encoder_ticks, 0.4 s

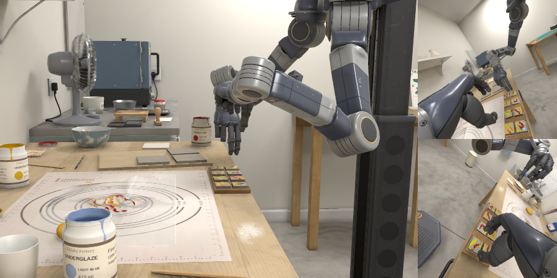R joints 38 46 -89 102 66 -67 -33, 352 21 936, 0 0 -100, -3 100 0, 46, tips 15 17 124, 24 77 125, 6 77 125, -10 40 66, -22 39 59. L joints 74 34 -42 88 102 -115 -65, 363 271 1061, 0 -57 -82, -22 80 -55, 49, tips 15 -15 124, 24 -79 125, 7 -79 125, -10 -40 66, -21 -39 60. Torso joints 671. Base. Camera 486 1407 1206, -5 -98 -17, -100 5 0
2476,2570,1031,3213,2801,1284,1668,46,15,17,124,24,77,125,6,77,125,-10,40,66,-22,39,59,2892,2432,1575,3053,3214,738,1304,49,15,-15,124,24,-79,125,7,-79,125,-10,-40,66,-21,-39,60,671,0,0,2048

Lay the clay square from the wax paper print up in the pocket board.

2470,2583,1049,3227,2812,1268,1683,62,15,7,124,24,87,125,6,87,125,-10,40,66,-22,39,59,2892,2432,1575,3053,3214,738,1304,50,15,-14,124,24,-79,125,7,-79,125,-10,-40,65,-21,-39,60,671,0,0,2048
